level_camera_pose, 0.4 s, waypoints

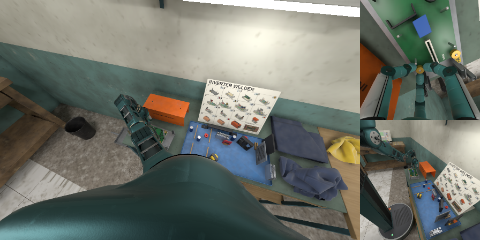R -254 715 430, -11 99 1, -98 -11 -19, 17, tips 0 -18 151, 15 9 151, -14 8 152. Base. Camera 754, 0 84 54, 100 0 0
R436679358489599501402489481017t500500500i500500500m500500500 B500500500

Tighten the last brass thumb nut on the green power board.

R436679358489599503401489503000t500505498i494497498m506497497
